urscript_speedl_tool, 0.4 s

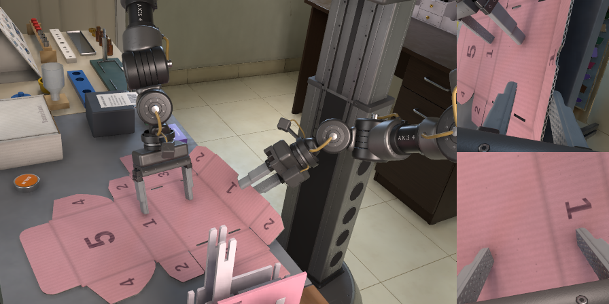R -67 651 823, 19 94 -28, -83 1 -55, 96. L 108 608 837, -76 64 -10, 57 73 38, 37. Base. Camera 668, 5 53 85, 99 -10 0

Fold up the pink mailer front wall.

speedl(in_tool([0.000, 0.000, 0.000, 0.00, 0.00, 0.00]), a=5) # right
rq_move(32) # right
speedl(in_tool([-0.004, -0.036, 0.016, -0.42, 0.00, -0.15]), a=5) # left
rq_move(181) # left
set_base([0.000, 0.000, 0.000])
